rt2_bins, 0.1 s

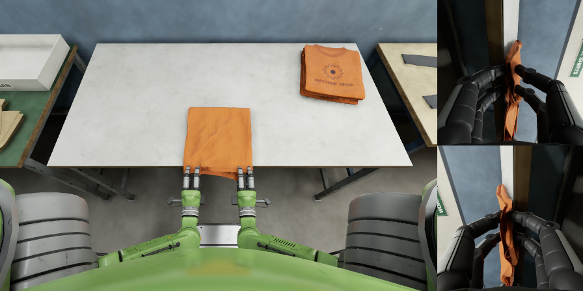R 367 -101 8, 99 0 -11, -11 0 -99, 2, tips 19 -13 146, 18 5 142, -18 6 143, -18 -13 146. L 368 100 13, 99 0 -11, 11 0 99, 9, tips 19 14 146, 18 -11 145, -18 -12 146, -18 13 146. Base. Head 0 63. Camera 93 0 773, 45 0 -89, 0 -100 0

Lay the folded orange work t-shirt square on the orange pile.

0 128 128 128 128 128 128 255 128 128 128 128 128 128 128 128 128 128 128 128 128 128 129 128 128 128 207 128 128 128 128 128 128 128 128 128 128 128 128 128 128 128 128 128
